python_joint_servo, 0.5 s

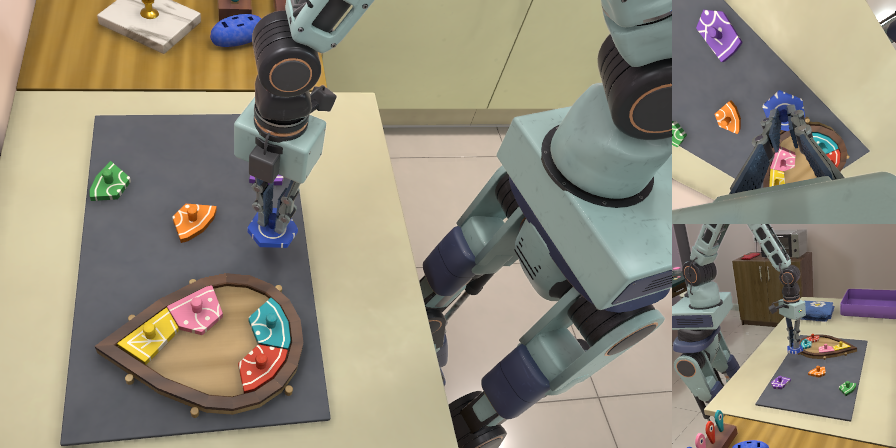R joints 24 32 8 120 -9 29 -56, 428 -124 103, 0 0 -100, -72 69 0, 13. Torso joints 428. Base. Camera 622 389 827, -30 -52 -80, -93 35 12
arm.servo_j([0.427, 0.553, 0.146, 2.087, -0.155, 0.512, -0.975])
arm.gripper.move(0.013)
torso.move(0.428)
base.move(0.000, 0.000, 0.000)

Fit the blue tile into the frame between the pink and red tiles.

arm.servo_j([0.087, 0.597, -0.094, 1.990, 0.104, 0.562, -0.111])
arm.gripper.move(0.000)
